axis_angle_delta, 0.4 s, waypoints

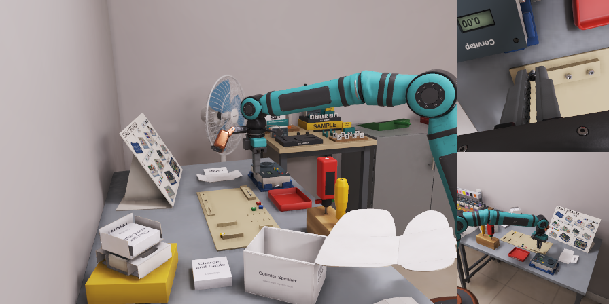R 563 -565 87, 0 0 -100, 6 100 0, 8. Camera 998 721 515, -24 -94 -26, -96 26 -4

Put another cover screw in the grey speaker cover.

position: -3.5 -0.7 0.0; rotation: 0.17 0.59 0.79 0.5; gripper: 0.0
